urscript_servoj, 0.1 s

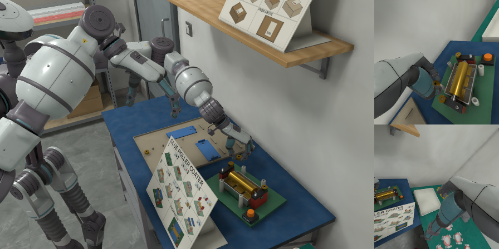R joints 105 38 -59 109 70 -106 61, 637 -106 645, 0 0 -100, 100 0 0, 119, tips 21 -14 152, 30 130 154, 6 130 155. L joints 87 53 -97 93 45 -58 72, 778 328 157, -1 1 -100, -96 -27 0, 16, tips 22 -40 153, 30 -75 154, 6 -77 154. Torso joints 560. Base. Camera 1058 -808 1118, -34 76 -56, 92 38 -6
servoj([1.8374, 0.6703, -1.0381, 1.8967, 1.2283, -1.8576, 1.0679]) # right
rq_move(0) # right
set_thumb([0.021, -0.014, 0.152]) # right
set_index([0.030, 0.130, 0.154]) # right
set_middle([0.006, 0.130, 0.155]) # right
servoj([1.5257, 0.9210, -1.6947, 1.6210, 0.7938, -1.0200, 1.2618]) # left
rq_move(221) # left
set_thumb([0.022, -0.040, 0.153]) # left
set_index([0.030, -0.075, 0.154]) # left
set_middle([0.006, -0.077, 0.154]) # left
set_torso([0.560])
set_base([0.000, 0.000, 0.0000])

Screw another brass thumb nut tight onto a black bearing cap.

servoj([1.8356, 0.6709, -1.0383, 1.8954, 1.2282, -1.8557, 1.0668]) # right
servoj([1.5401, 0.8374, -1.7076, 1.5070, 0.9191, -0.8429, 0.9800]) # left
rq_move(253) # left
set_thumb([0.023, -0.048, 0.150]) # left
set_index([0.030, -0.070, 0.152]) # left
set_middle([0.006, -0.073, 0.153]) # left
set_base([0.000, 0.000, 0.0001])
